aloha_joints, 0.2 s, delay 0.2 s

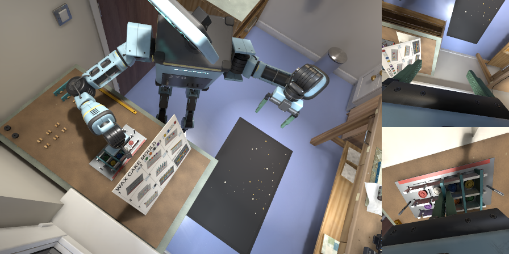R joints 77 53 -55 105 -108 101 -13, 478 -308 923, 0 0 -100, 84 -54 0, 5. L joints 126 62 -54 108 -72 116 -156, 402 325 1279, 29 -17 -94, 51 86 0, 110. Torso joints 454. Base. Camera 783 -131 1974, -40 16 -90, -1 98 18
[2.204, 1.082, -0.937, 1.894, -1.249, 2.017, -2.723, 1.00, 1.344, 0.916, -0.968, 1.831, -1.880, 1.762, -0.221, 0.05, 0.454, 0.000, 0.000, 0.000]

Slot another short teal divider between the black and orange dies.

[2.204, 1.082, -0.937, 1.894, -1.249, 2.017, -2.723, 1.00, 1.327, 0.915, -0.976, 1.824, -1.896, 1.741, -0.226, 0.00, 0.454, 0.000, 0.000, 0.000]
